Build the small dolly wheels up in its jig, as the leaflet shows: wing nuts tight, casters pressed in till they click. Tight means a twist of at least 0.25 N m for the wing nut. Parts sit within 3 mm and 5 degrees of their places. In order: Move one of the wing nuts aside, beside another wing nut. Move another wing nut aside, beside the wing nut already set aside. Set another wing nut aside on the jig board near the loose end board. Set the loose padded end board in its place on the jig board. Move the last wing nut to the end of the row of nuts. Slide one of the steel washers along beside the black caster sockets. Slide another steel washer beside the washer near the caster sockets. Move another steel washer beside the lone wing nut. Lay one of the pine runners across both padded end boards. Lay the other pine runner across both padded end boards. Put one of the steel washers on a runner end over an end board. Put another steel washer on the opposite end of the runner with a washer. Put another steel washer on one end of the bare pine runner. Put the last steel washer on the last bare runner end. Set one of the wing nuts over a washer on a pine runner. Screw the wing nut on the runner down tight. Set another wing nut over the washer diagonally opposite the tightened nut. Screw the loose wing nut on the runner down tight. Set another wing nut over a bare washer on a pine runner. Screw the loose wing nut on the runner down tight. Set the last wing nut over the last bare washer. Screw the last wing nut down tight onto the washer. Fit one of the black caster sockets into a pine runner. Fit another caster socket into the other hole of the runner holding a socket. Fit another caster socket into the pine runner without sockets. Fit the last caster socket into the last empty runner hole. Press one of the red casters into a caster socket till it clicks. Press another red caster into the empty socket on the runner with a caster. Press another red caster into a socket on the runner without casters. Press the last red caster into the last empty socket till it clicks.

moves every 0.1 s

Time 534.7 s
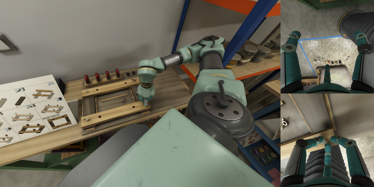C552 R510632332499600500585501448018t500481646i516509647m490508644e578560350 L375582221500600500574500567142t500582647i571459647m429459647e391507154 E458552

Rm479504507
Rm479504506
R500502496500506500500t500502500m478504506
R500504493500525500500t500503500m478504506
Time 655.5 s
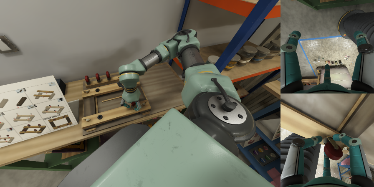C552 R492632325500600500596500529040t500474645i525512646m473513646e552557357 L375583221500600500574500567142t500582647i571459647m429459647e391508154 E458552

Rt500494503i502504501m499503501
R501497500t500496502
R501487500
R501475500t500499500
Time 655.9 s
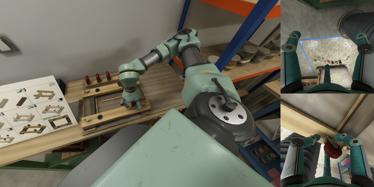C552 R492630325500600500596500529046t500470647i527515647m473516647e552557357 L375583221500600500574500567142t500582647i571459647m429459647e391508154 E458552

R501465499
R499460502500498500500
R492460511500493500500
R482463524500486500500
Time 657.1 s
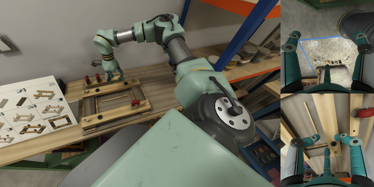C552 R460619369501600499539501592046t500469647i527515647m473516647e530544357 L375583220500600500574500567142t500582647i571459647m429459647e392508153 E458552

R462510553501468501500
R467508545501473501500
R472508539501476500500
R475507535501479500500
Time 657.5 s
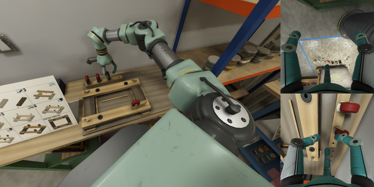C552 R448622385501600499507501600046t500469647i527515647m473516647e511548353 L375583220500600500574500567142t500582647i571459647m429459647e392508153 E458552

R479506530501482500500
R486503520501487501500
hold
hold
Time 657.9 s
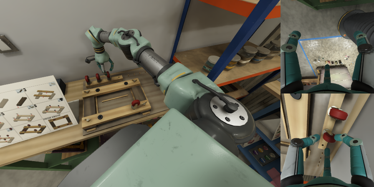C552 R443624392500600499492501600046t500469647i527515647m473516647e497554347 L375584220500600500574500567142t500582647i571459647m429459647e392508153 E458552

hold
hold
hold
hold
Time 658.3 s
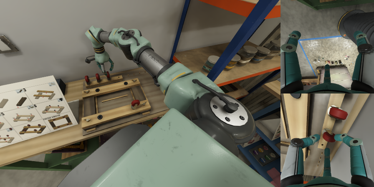C552 R443624392500600500492500600046t500469647i527515647m473516647e496554347 L375583220500600500574500567142t500582647i571459647m429459647e392508153 E458552

hold
hold
R503498498
hold
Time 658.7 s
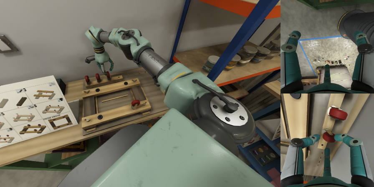C552 R443624392500600500492500600046t500469647i527515647m473516647e497554347 L375583220500600500574500567142t500582647i571459647m429459647e392508153 E458552

hold
R503499498
hold
R503503498
R504512498
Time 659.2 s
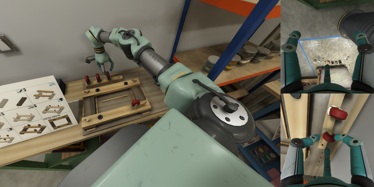C552 R443624392500600500492500600046t500469647i527515647m473516647e497554347 L375583220500600500574500567142t500582647i571459647m429459647e392508153 E458552

R504522498
R504524498
R503519498
R502510499
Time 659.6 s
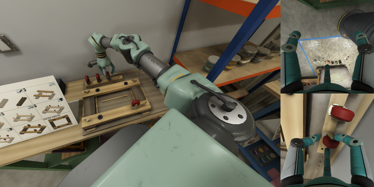C552 R443632392500600500492500600046t500469647i527515647m473516647e496559347 L375583220500600500574500567142t500582647i571459647m429459647e392508153 E458552

hold
hold
R503498498t500506500i496498500m505497500
hold
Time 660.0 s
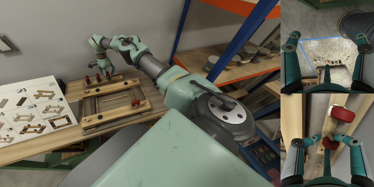C552 R443633392500600500492500600041t500472647i525514647m475514647e496560346 L375583220500600500574500567142t500582647i571459647m429459647e392508153 E458552

Rt500506500i495498500m505497500
Rt500506500i495498500m505497500
Rt500505500i495497500m505497500
Rt500506500i500499500m505497500
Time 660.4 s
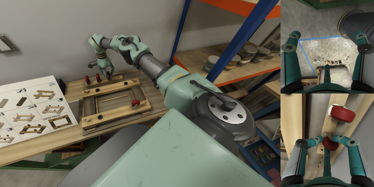C552 R443633392500600500492500600029t500479647i521512647m480511647e496559346 L375583220500600500574500567142t500582647i571459647m429459647e392508153 E458552

Rt500506500m506497500
Rt500504498i494497497m505497497
Rt500506496i486493494m511494494
Rt500507496i484492493m512494493
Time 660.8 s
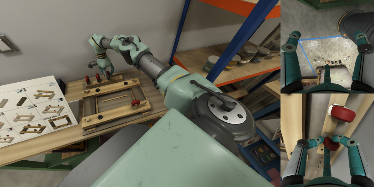C552 R443633392500600500492500600024t500482646i520511646m482509646e496559346 L375583220500600500574500567142t500582647i571459647m429459647e392508153 E458552

R502497498i486494495
R502491498
R503484498m512496494
R503481498
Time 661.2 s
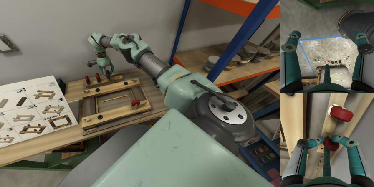C552 R443630392500600500492500600023t500483646i519511646m482509646e497558347 L375583220500600500574500567142t500582647i571459647m429459647e392508153 E458552

R503482498m513497494
Rt500507497i486494494m514496494
Rt500508496i484493492m516495492
R503498498t500509495i482492491m517494491
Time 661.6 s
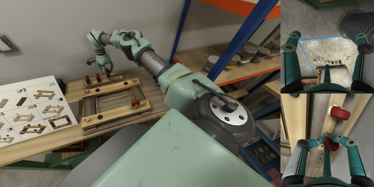C552 R443627392500600500492500600023t500483645i519511646m482509646e498555347 L375583220500600500574500567142t500582647i571459647m429459647e392508153 E458552

Rt500509496m518494492
hold
R502495497500501500500
R503487493500503500500m518494491
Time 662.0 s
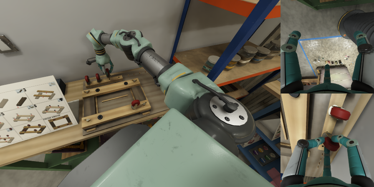C552 R443626391500600500493500600023t500484645i519510646m482509646e498555347 L375583220500600500574500567142t500582647i571459647m429459647e392508153 E458552

R503479484500507500500
R504475468500514500500
R504477453500521500500
R505482440500527500500
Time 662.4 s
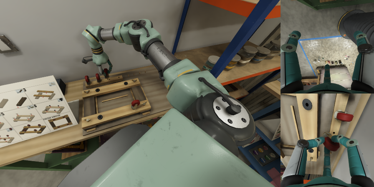C552 R444619380500600500511500599022t500484645i519510646m482509646e506547351 L375583220500600500574500567142t500582647i571459647m429459647e392508153 E458552

R505487432500531500500i481493491m518495491
R505492426500534500500
R505495424499535500500
R505497424499536500500
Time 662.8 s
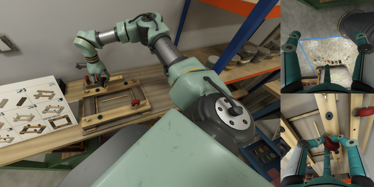C552 R445616355500600500549500587022t500484645i519511646m482510646e514543354 L375583220500600500574500567142t500582647i571459647m429459647e392508153 E458552

R506499424499536500500
R506500425500536500500
R506501425500535500500
R505500429500534500500
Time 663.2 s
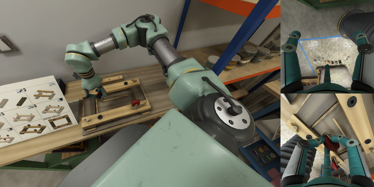C552 R446617329500600501580499560022t500484645i519511646m482510646e512544353 L375583220500600500574500567142t500582647i571459647m429459647e392508154 E458552

R505500434499531500500t500507497i480493490m519495491
R504500447499526500500
R504500460499519500500
R503500477500511500500i481494491
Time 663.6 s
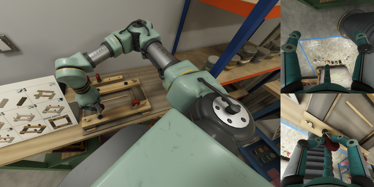C552 R447617311500600500594500534023t500484645i519511646m482510646e505547351 L375583221500600500574500567142t500582647i571459647m429459647e392508154 E458552

hold
hold
R501498500499501500500
hold
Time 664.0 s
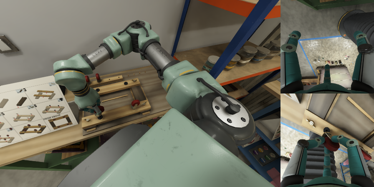C552 R447617309500600500595500531023t500484645i519511646m482510646e503548350 L375583221500600500574500567142t500582647i571459647m429459647e392507154 E458552

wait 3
Rt500506497m519496491
R502499501
hold
hold
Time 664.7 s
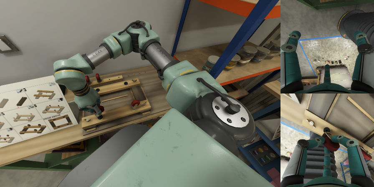C552 R447617310500600500595500531023t500484645i519511646m482510646e503548350 L375583221500600500574500567142t500582647i571459647m429459647e392507154 E458552

Rt500505498
hold
hold
Ri480495491
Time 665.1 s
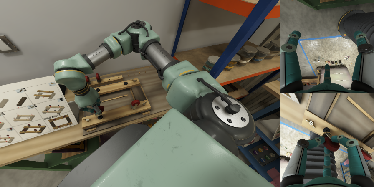C552 R447617310500600500595500531023t500484645i519511646m482510646e504548350 L375583221500600500574500567142t500582647i571459647m429459647e392508154 E458552

hold
hold
hold
hold
R500504501501502500500m520496491
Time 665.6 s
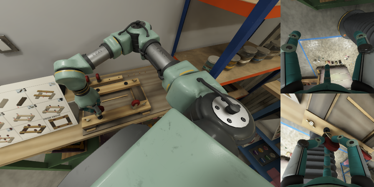C552 R447617310500600500595500531023t500484645i519511646m482510646e503548350 L375583221500600500574500567142t500582647i571459647m429459647e392508154 E458552

R499509502501504500500
R499511501
R500510501
R501508500500501501500t500504498i480495490
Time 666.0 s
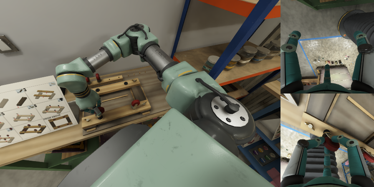C552 R446621310501600500596499527023t500484645i519511646m482510646e503550350 L375583221500600500574500567142t500582647i571459647m429459647e392508154 E458552

R501507500
R501504500m520497491
hold
hold
hold
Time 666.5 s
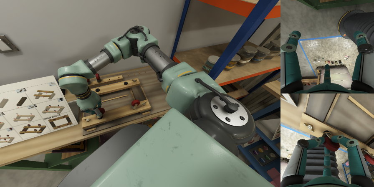C552 R446623310500600500596500527023t500484645i519511646m482510646e503552350 L375583221500600500574500567142t500582647i571459647m429459647e392507154 E458552

R501507498
R500515497
R498522497
R497523498m520496491
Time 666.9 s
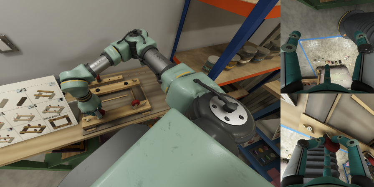C552 R445627309500600500596500527022t500484645i518511645m482510646e502554350 L375583221500600500574500567142t500582647i571459647m429459647e392508154 E458552

R498523499
R500523499t500502500
R501520500t500506497i485493494m516491492
R502519500
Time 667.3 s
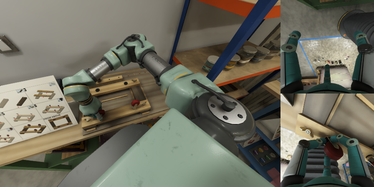C552 R445633309501600500596499527017t500490643i519507644m483509644e500558349 L375583221500600500574500567142t500582647i571459647m429459647e391508154 E458552

R501516500
Rm515493494
R499514500
R499513500
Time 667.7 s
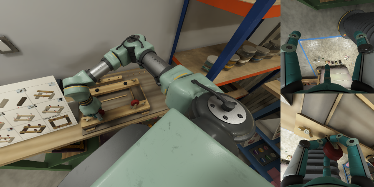C552 R444633310500600501596499526016t500491642i519506643m483508643e499559350 L374583221500600500574500567142t500582647i571459647m429459647e390508155 E458552

R499508500
R499502500
R499497500
R500493500
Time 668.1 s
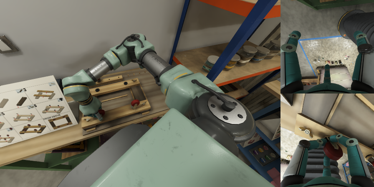C552 R445633309501600500596499527016t500491642i519506644m482508645e500558349 L375583221500600500574500567142t500582647i571459647m429459647e391507154 E458552

R500492499
Rm517492492
Ri485495493
hold
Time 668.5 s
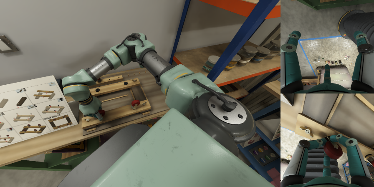C552 R445632309501600500596499527017t500490642i519506645m482508646e501558349 L375583220500600500574500567142t500582647i571459647m429459647e392507153 E458552

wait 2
R500497500i484495492
R500499500t500502499i488496494m513495494
Rt500501500i496499499m504498499
Rt500499500i501501500m499500500
Rt500498500i502501500m498501500
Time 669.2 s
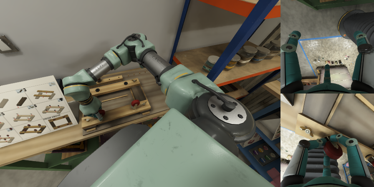C552 R445632309500600500596500527019t500490643i520507646m481508646e500558349 L375583220500600500574500567142t500582647i571459647m429459647e392508154 E458552

R500499500t500496500i503502500m497502500
Rt500495500i503502500m497502500
Rt500486502i507506500m492506500
Rt500486503i504506501m494505500
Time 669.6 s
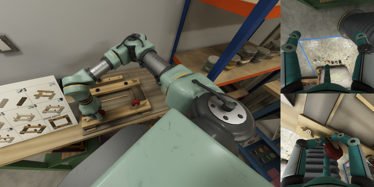C552 R445632309500600500596500527030t500483643i524509646m477511646e501558349 L375583221500600500574500567142t500582647i571459647m429459647e392507154 E458552

Rt500488503i503505501
Rt500493502i501503501
R502497500
R502488500
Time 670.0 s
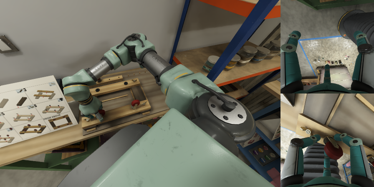C552 R445632309500600500596500527045t500470646i527514647m473515646e501558349 L375583221500600500574500567142t500582647i571459647m429459647e392507154 E458552

R502477500i500501500
R502466500
R504462500
R516462504
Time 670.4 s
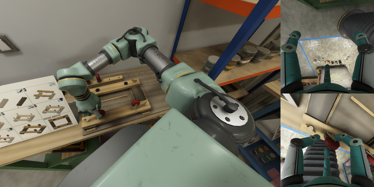C552 R445623309500600500596500527045t500470646i527515647m473515646e502551350 L375583221500600500574500567142t500582647i571459647m429459647e392507154 E458552

R530466509
R548476516
R557487519
R553494517
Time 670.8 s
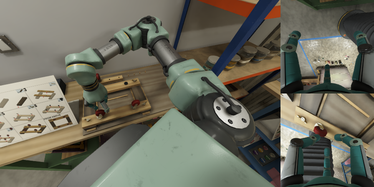C552 R458614314500600501596500527045t500470646i527515647m473515646e516545355 L375583221500600500574500567142t500582647i571459647m429459647e392507154 E458552

R541497512
R523498506
R510499502
hold
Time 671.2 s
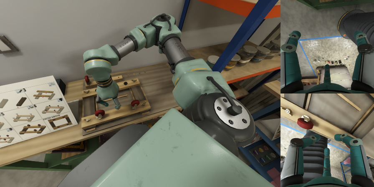C552 R468613317499600500596500527045t500470646i527515647m473515646e525544356 L375583220500600500574500567142t500582647i571459647m429459647e391508154 E458552

R501499500
hold
B501501500
B508506501
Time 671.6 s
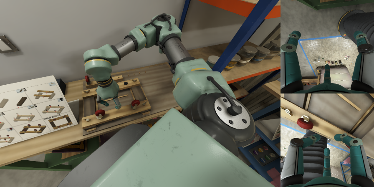C552 R469613317500600500596500527045t500470646i527515647m473515646e526544357 L375583221500600500574500567142t500582647i571459647m429459647e392508154 E458552

B519515503
B531524504
R493501500 B537530504
B537529504
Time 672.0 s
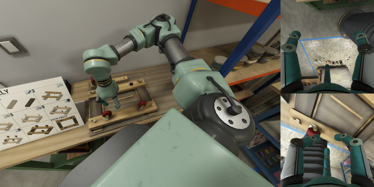C552 R467613318499600500596501527045t500470646i527515647m473515646e519545358 L374583221499600500574500567142t500582647i571459647m429459647e385508155 E457552

B529523504
B516512502
hold
hold
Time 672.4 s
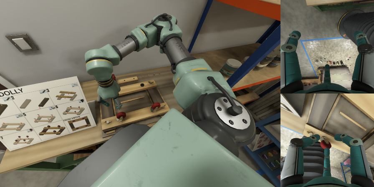C552 R472613316501600500596499527045t500470646i527515647m473515646e532544356 L378584220501600500574499567142t500582647i571459647m429459647e397507152 E458552

hold
hold
hold
hold
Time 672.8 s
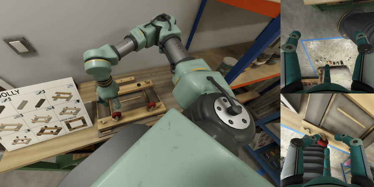C552 R468613317500600500596500527045t500470646i527515647m473515646e524545357 L374583221500600500574500567142t500582647i571459647m429459647e390508154 E458552

hold
hold
hold
hold
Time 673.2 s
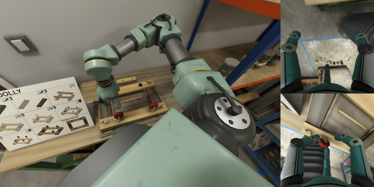C552 R469613317500600500596500527045t500470646i527515647m473515646e526544357 L376583220500600500574500567142t500582647i571459647m429459647e392508153 E458552

hold
R497501511500493500500
R494503522500485500500
R490505538500474500500
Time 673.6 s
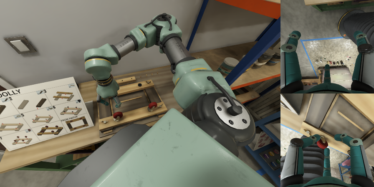C552 R468614320500600500594500534045t500470646i527515647m473515646e527544357 L375584221500600500574500567142t500582647i571459647m429459647e392508154 E458552

R488507550500465500500
R485508561500458500500
R484510566500454500500
R482510568500453501500
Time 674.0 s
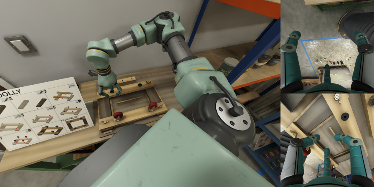C552 R462617339500600500569500572045t500470646i527515647m473515646e529542357 L375583221500600500574500567142t500582647i571459647m429459647e391508154 E458552

R482510568500452501500
R482510568500452501500
R483510568501452500500
R483509564501454501500 L502498499
